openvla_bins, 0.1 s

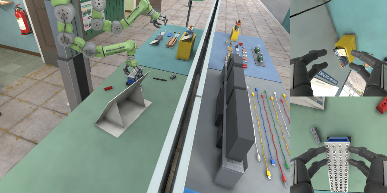R -109 -183 1512, 1 81 59, -94 -20 28, 53, tips 18 -37 137, 18 32 134, -18 34 135, -18 -38 137. L 170 -669 1670, 70 47 54, -63 5 77, 56, tips 19 36 137, 18 -36 137, -18 -36 137, -18 36 137. Base. Camera 880, 5 -79 -61

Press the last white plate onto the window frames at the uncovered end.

128 128 127 128 128 128 114 128 128 128 128 128 128 128 128 128 128 128 128 128 128 128 128 128 128 114 128 128 128 128 128 128 128 128 128 128 128 128 128 128 128
